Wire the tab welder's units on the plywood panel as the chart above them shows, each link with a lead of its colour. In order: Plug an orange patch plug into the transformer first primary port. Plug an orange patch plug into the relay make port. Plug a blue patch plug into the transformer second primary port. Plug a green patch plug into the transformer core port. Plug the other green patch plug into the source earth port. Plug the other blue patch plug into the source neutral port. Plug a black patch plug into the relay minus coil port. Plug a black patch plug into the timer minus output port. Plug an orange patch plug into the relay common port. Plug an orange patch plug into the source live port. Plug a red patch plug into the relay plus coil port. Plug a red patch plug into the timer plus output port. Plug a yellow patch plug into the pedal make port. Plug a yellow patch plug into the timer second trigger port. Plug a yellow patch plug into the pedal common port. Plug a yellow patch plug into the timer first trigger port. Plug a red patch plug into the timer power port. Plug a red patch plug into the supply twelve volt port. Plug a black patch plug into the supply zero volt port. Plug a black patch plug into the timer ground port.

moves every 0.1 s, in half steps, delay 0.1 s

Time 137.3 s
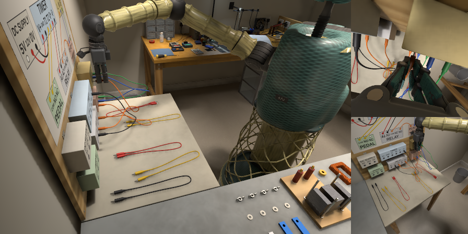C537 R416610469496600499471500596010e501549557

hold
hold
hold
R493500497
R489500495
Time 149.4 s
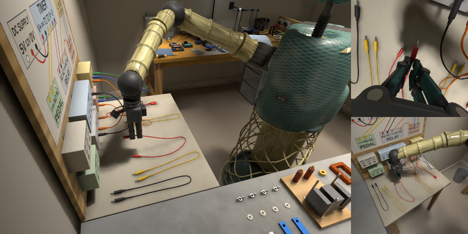C537 R458639410500600499472501596010e497550519

R446528488e493526471
R462522490499500503500e494520477
R481510493e498510489
hold
hold
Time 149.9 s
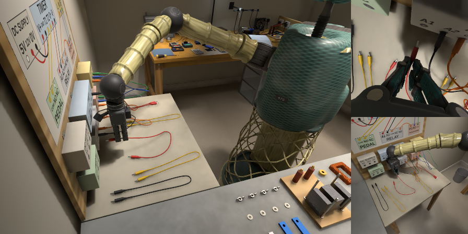C537 R447644409500600500471500596010e496554514

hold
hold
hold
hold
hold
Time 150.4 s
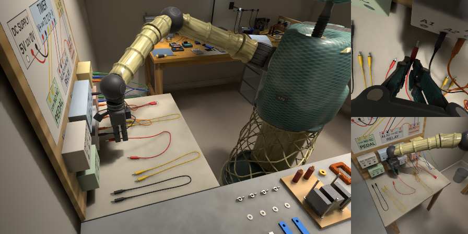C537 R447644408500600500471500596010e496554514

R489498498
R478496496
R477496494
R479498495
R484500494
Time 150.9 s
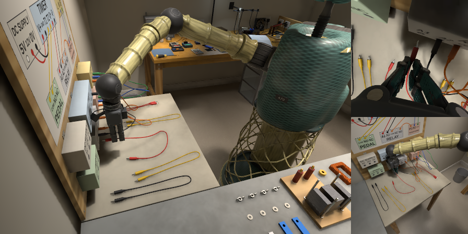C537 R443644407500600500471500596010e495556511

R487500495
R489500495
R492498496
R496498498
R497498499499500503500
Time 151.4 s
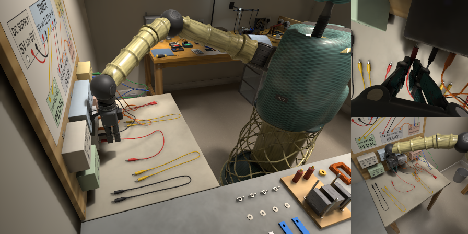C537 R440644406500600500471500596010e495557509

hold
hold
R499498498
R496498498
R492498496499500503500
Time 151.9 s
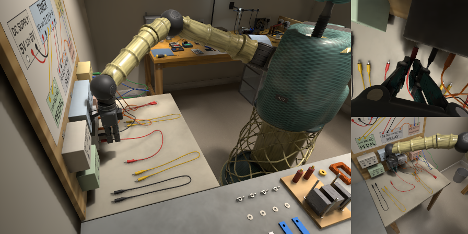C537 R440644406499600500471500596010e495557509

R489498495
R489498495
R485498496
R484498494
R484500494e497508499
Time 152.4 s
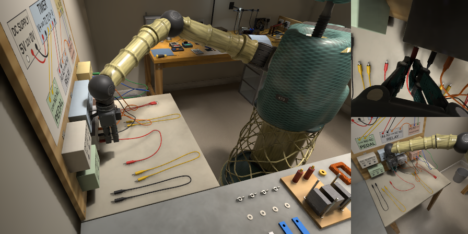C537 R438644406499600500471500596010e496557507

R491500497
hold
hold
R494500499
R500500500499500503515
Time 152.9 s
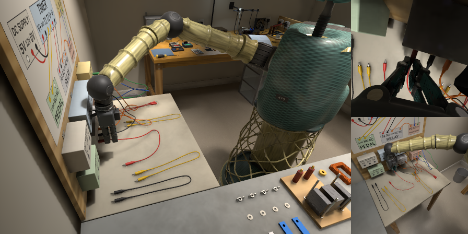C537 R437644406499600500471500596010e495558507

hold
hold
R502498499498500501500
hold
hold
